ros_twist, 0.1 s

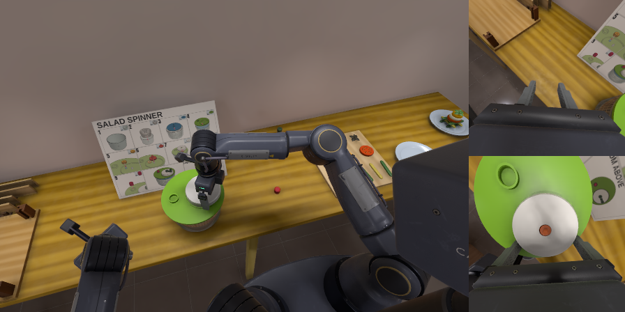R 433 189 142, 0 1 -100, 86 -50 0, 108. L 326 516 185, 49 41 -76, 64 -77 0, 45. Base. Camera -1 212 840, 62 -15 -77, -26 -97 -2

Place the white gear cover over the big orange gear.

right_twist: {linear: {x: 0.000, y: 0.000, z: 0.000}, angular: {x: 0.00, y: 0.00, z: 0.00}}
right_gripper: {position: 0.098}
left_twist: {linear: {x: 0.000, y: 0.000, z: 0.000}, angular: {x: 0.00, y: 0.00, z: 0.00}}
left_gripper: {position: 0.045}
cmd_vel: {linear: {x: 0.000, y: 0.000}, angular: {z: 0.00}}
